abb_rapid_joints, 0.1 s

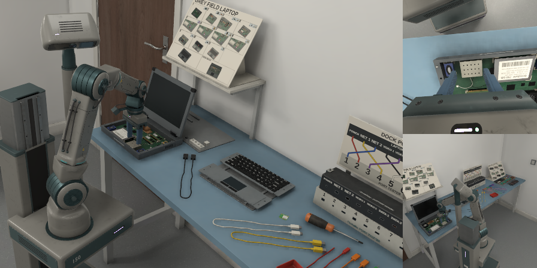R joints -71 12 34 111 -7 60 31, -20 413 59, -1 -1 -100, -97 23 0, 58. Torso joints 310. Base. Camera 1124 -801 1013, -49 73 -48, 80 59 8
MoveAbsJ [-70.6,11.5,34.0,111.0,-6.8,60.0,30.6], vmax, fine, tool0;
g_MoveTo 57.5;
Set_torso [310.1];
Set_base [0.0,0.0,0.0];

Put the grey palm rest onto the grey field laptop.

MoveAbsJ [-67.5,9.6,32.1,109.2,-5.2,63.1,30.7], vmax, fine, tool0;
g_MoveTo 96.5;
Set_base [0.0,0.1,0.0];
